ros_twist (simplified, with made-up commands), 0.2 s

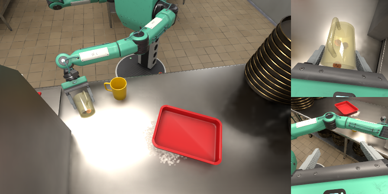R 482 -46 321, 14 84 -52, 99 -9 12, 110. L 861 228 33, 34 66 -68, 89 -45 0, 78. Camera 1052 672 710, -49 -27 -83, -55 83 5

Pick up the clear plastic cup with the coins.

right_twist: {linear: {x: 0.000, y: 0.000, z: 0.000}, angular: {x: 0.00, y: 0.00, z: 0.00}}
right_gripper: {position: 0.110}
left_twist: {linear: {x: -0.003, y: -0.002, z: 0.063}, angular: {x: -0.38, y: 0.24, z: -0.07}}
left_gripper: {position: 0.074}
